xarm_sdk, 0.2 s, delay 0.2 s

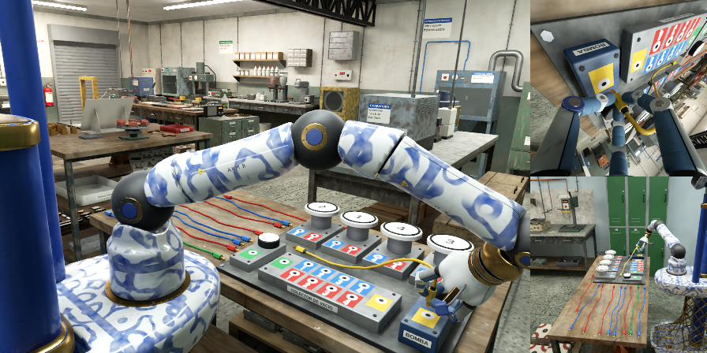R 389 -434 966, 40 54 -74, 44 60 67, 10, tips 0 -14 144, 12 7 145, -10 6 145. Base. Camera -307 -591 1363, 74 61 -26, 64 -77 3
arm.set_servo_cartesian([389.4, -434.3, 966.0, 137.7, 0.0, 143.7])
arm.set_gripper_position(60)
arm.move_thumb(0.0, -13.9, 144.3)
arm.move_index(11.7, 6.9, 144.6)
arm.move_middle(-10.1, 5.7, 144.7)
base.move(0.0, 0.0, 0.0)

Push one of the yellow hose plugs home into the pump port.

arm.set_servo_cartesian([390.7, -435.2, 962.8, 137.9, 0.2, 143.6])
arm.set_gripper_position(70)
arm.move_thumb(0.0, -12.9, 144.3)
arm.move_index(-13.3, 1.0, 128.7)
arm.move_middle(15.8, -0.2, 127.8)
base.move(0.0, 0.1, 0.0)
